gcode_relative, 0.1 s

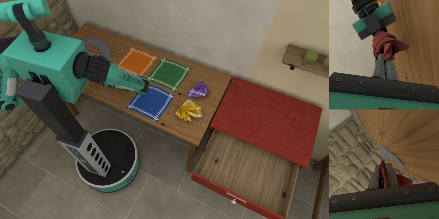R 439 118 886, 35 88 -32, -48 -13 -87, 13. L 354 144 937, 81 -46 -36, -15 44 -89, 4. Base. Camera -537 -849 2385, 48 20 -85, 34 -94 -4

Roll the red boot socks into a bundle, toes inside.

T1 G91 G1 X0.0 Y0.0 Z0.0 A0.0 B0.0 C0.0 S10.0
T2 G91 G1 X0.7 Y-1.0 Z-0.5 A-3.0 B1.3 C1.3 S0.0
